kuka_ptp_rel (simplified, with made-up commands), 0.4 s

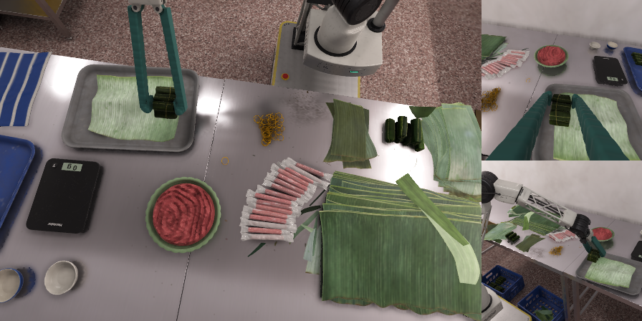R joints 57 21 101 42 49 93, 700 -612 107, 56 6 -82, 8 -100 -1, 72. Torso joints 165. Camera 1057 -339 789, -31 -2 -95, -15 99 2

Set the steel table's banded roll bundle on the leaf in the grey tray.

PTP_REL {A1 4.11, A2 3.55, A3 -5.31, A4 -0.19, A5 0.77, A6 1.27}
GRIP(68.9)
